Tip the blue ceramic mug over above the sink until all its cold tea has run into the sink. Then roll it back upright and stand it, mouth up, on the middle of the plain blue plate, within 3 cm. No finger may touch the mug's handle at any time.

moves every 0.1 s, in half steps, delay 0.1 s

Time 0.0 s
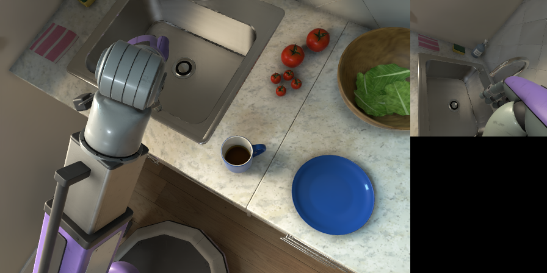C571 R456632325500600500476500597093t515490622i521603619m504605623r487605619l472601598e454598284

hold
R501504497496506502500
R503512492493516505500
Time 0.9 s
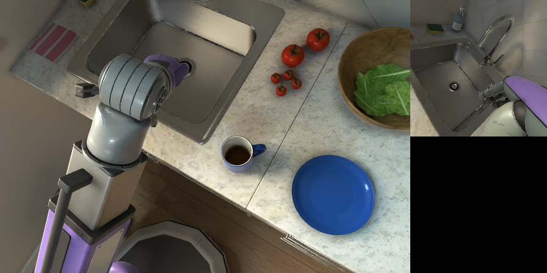C571 R458641320484598488521515597093t515490622i521603619m504605623r487605619l472602598e452603283

R514540477487566510500
R515538479488566507500
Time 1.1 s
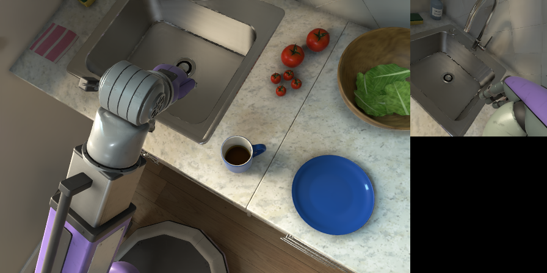C571 R459645317477597487541521589093t515490622i521603619m504605623r487605619l472602598e451606282

R515536479490566506500
R516536480489566505500
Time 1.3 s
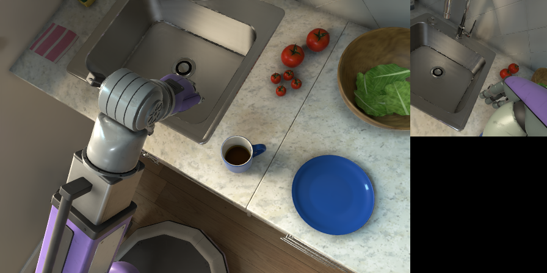C571 R460649315472595489559526577093t515490622i521603619m504605623r487605619l472602598e450609281

R516536480493566503500
R516534480494568500500
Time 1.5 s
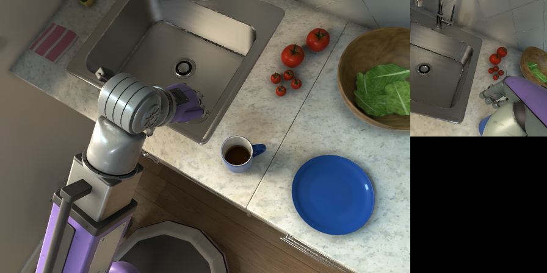C571 R462654313467594495577530556093t515490622i521603619m504605623r487605619l472602598e447613281

R516532480496568500500
R516530482497566497500
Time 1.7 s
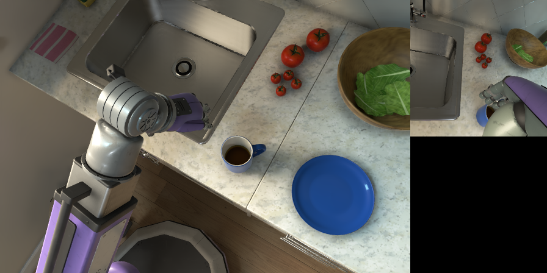C571 R464657311467594501588531536093t515490622i521603619m504605623r487605619l472602598e446616280

R517530484498566494500
R515528485499566492500
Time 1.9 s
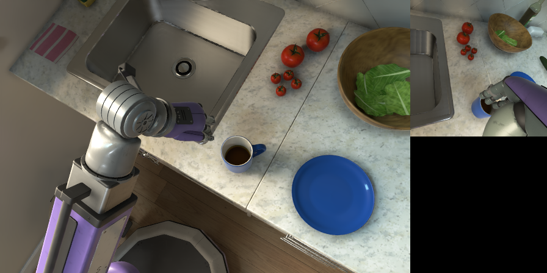C571 R466660310469595508594530515093t515490622i521603619m504605623r487605619l472602598e444619281

R516528487502568488500
R517528489504568488500
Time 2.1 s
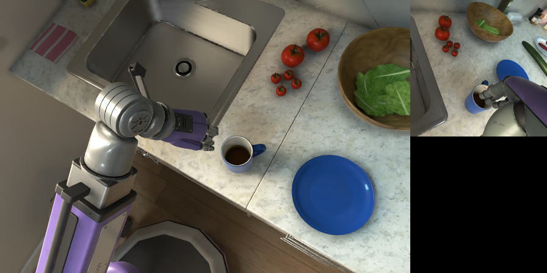C571 R467662309473595513596528498093t515490622i521603619m504605623r487605619l472602598e443620281

R518526490505566485500
R518526492506564482500
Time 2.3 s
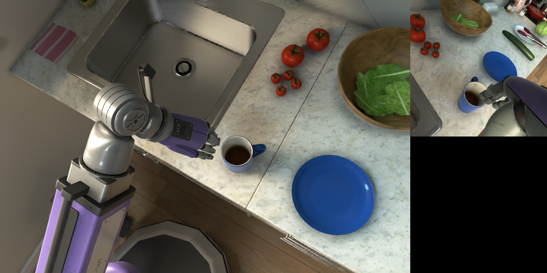C571 R469665308483596521593523471093t515490622i521603619m504605623r487605619l472602598e440625283

R517526493506564478500
R517526493507564475500
